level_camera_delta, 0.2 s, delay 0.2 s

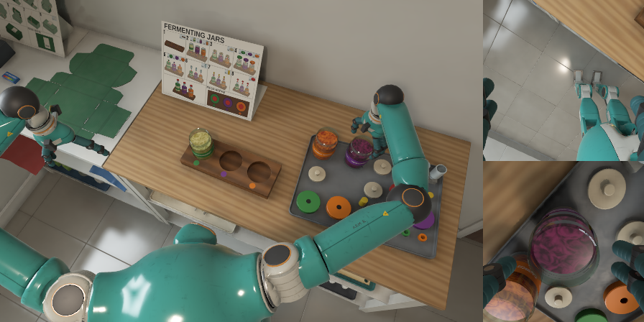R 351 951 545, 0 100 0, 47 0 -88, 93, tips 0 -55 145, 12 54 146, -12 55 146. L -504 747 416, 0 100 0, 99 0 12, 126, tips 0 75 145, 12 -74 147, -12 -74 147. Base. Camera 1088, -6 89 46, 100 7 0

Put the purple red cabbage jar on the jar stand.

R500541499500500500493t500505501i500494501m500493500 L500500500 B500500500
